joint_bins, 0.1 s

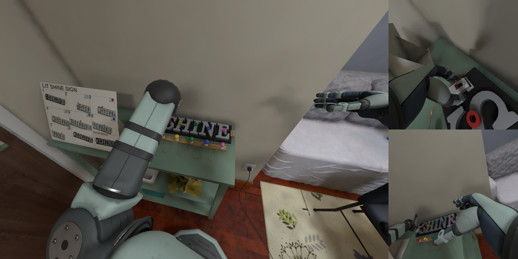R joints 146 62 68 110 35 -24 27, 487 -125 385, -1 95 -31, 96 -8 -26, 81, tips 13 -10 103, 18 89 104, 3 90 105, -11 90 102. L joints 119 1 -26 78 18 -32 83, 561 481 39, 19 5 -98, 22 -98 -1, 34, tips 13 -16 104, 20 -62 106, 5 -63 105, -8 -34 55. Torso joints 684. Base. Camera 127 35 558, 62 31 -72, 44 -90 0

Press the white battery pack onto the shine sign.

128 128 128 128 128 128 128 255 128 128 128 128 128 128 128 128 128 128 128 128 128 128 128 128 128 128 128 90 127 135 129 129 125 129 128 125 129 128 129 130 128 128 128 128
